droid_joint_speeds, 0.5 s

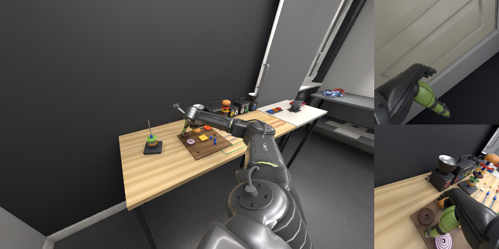R joints 55 78 -54 89 42 -74 104, 510 -593 76, 37 3 -93, 15 -99 2, 60, tips 15 -4 125, 15 98 125, 7 43 74, -10 40 66, -21 39 59. L joints 60 30 -9 140 -5 -102 109, 454 288 475, 96 -25 12, -23 -96 -16, 96, tips 15 12 123, 21 -106 124, 4 -106 125, -13 -107 122, -28 -104 102. Torso joints 378. Base. Head -50 31. Camera 79 -71 520, 55 -66 -52, -77 -64 0

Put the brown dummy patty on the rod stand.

[0.03, -0.05, -0.08, -0.06, -0.02, 0.06, 0.04, 0.45, 0.000, 0.008, 0.001, 0.001, -0.014, 0.000, 0.000, 0.000, 0.000, 0.000, 0.000, 0.000, 0.000, 0.000, 0.000, 0.00, 0.00, 0.00, 0.00, 0.00, 0.00, 0.00, 0.00, 0.000, 0.000, 0.000, 0.000, 0.000, 0.000, 0.000, 0.000, 0.000, 0.000, 0.000, 0.000, 0.000, 0.000, 0.000, 0.000, 0.000, 0.000, 0.000, 0.00, 0.00]
